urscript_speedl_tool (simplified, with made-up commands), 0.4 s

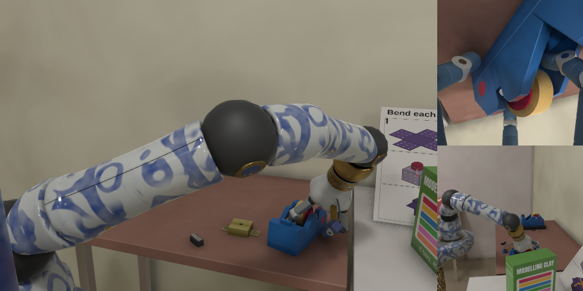R 208 410 770, -24 85 48, -74 -47 47, 73, tips 0 -44 147, 39 22 147, -39 23 147. Base. Camera 449, 0 29 96, 100 0 0

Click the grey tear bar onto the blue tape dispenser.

speedl(in_tool([0.000, 0.050, -0.088, 0.00, 0.00, 0.00]), a=5)
rq_move(123)
set_thumb([0.000, 0.000, 0.000])
set_index([0.000, 0.000, 0.000])
set_middle([0.000, 0.000, 0.000])
set_base([0.000, 0.000, 0.000])
